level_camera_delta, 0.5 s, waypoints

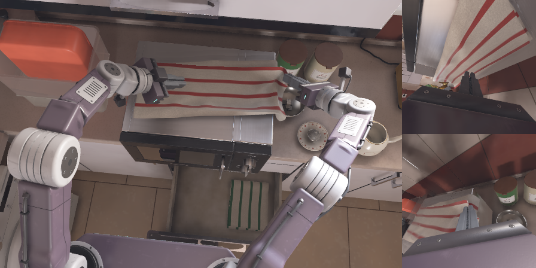R 267 906 491, -48 55 69, 87 39 30, 2. L -64 857 452, 59 73 35, -36 -15 92, 3. Camera 2122, 0 95 32, 100 0 0

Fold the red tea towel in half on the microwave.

R500500500500500500498 L573542490507511515503
